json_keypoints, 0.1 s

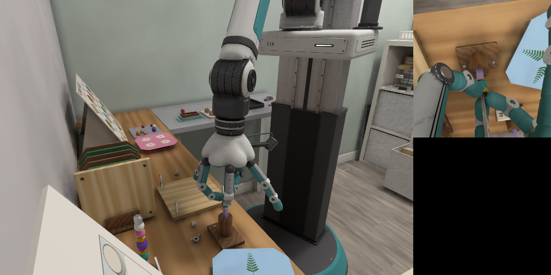R 660 154 104, 10 2 -99, 99 12 11, 9, tips 0 -11 133, 103 -34 137, 7 10 133, -8 10 133, -104 -34 136. Camera 1028 454 444, -67 -64 -38, -68 73 -2
{"arm": {"points": [647.5, 151.4, 223.1, 645.9, 152.6, 102.3, 674.2, 156.1, 105.3], "thumb": [0.0, -11.3, 132.5], "index": [103.3, -33.8, 136.9], "middle": [7.4, 10.4, 132.9], "ring": [-7.7, 10.4, 133.1], "little": [-104.2, -34.1, 136.0]}}

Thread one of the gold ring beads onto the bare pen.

{"arm": {"points": [647.4, 151.2, 223.0, 642.9, 152.0, 101.8, 676.8, 156.1, 105.5], "thumb": [0.0, -16.3, 132.5], "index": [107.3, -34.8, 133.9], "middle": [9.4, 13.4, 132.9], "ring": [-9.7, 13.4, 133.1], "little": [-107.2, -35.1, 133.0]}}
